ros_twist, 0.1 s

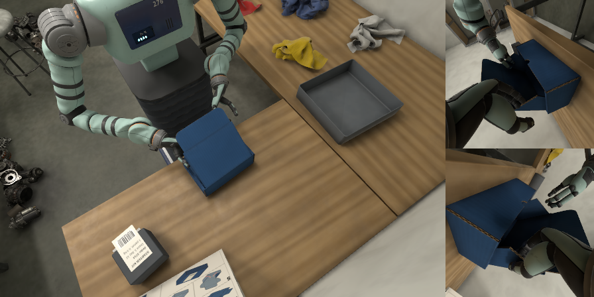R 427 -111 954, 96 -5 -27, 7 99 7, 0, tips 11 28 104, 18 37 104, 4 43 102. L 358 95 968, 89 22 -39, -29 95 -13, 29, tips 13 -19 104, 18 -60 106, 4 -61 105. Base. Camera 791 -159 1710, -41 19 -89, 53 84 -6

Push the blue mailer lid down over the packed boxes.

right_twist: {linear: {x: 0.000, y: 0.000, z: 0.000}, angular: {x: 0.00, y: 0.00, z: 0.00}}
right_gripper: {position: 0.000}
right_thumb: {thumb_x: 0.000, thumb_y: 0.000, thumb_z: 0.000}
right_index: {index_x: 0.000, index_y: 0.000, index_z: 0.000}
right_middle: {middle_x: 0.000, middle_y: 0.000, middle_z: 0.000}
left_twist: {linear: {x: 0.046, y: 0.081, z: 0.002}, angular: {x: -0.38, y: 0.44, z: 0.36}}
left_gripper: {position: 0.037}
left_thumb: {thumb_x: -0.001, thumb_y: 0.027, thumb_z: 0.001}
left_index: {index_x: 0.000, index_y: -0.045, index_z: 0.000}
left_middle: {middle_x: 0.000, middle_y: -0.020, middle_z: 0.000}
cmd_vel: {linear: {x: 0.000, y: 0.000}, angular: {z: 0.00}}
